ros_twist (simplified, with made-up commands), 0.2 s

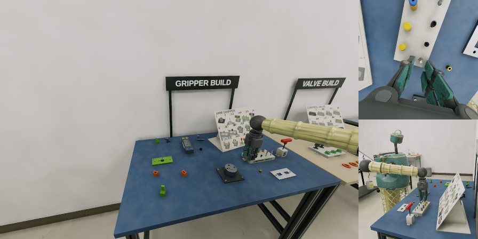R 741 -469 48, -1 0 -100, -98 -18 1, 26. Base. Camera 143 -4 559, 92 -3 -39, -3 -100 0

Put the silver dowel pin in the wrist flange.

twist: {linear: {x: 0.000, y: 0.000, z: 0.000}, angular: {x: 0.00, y: 0.00, z: -0.02}}
gripper: {position: 0.000}
cmd_vel: {linear: {x: 0.000, y: 0.000}, angular: {z: 0.00}}
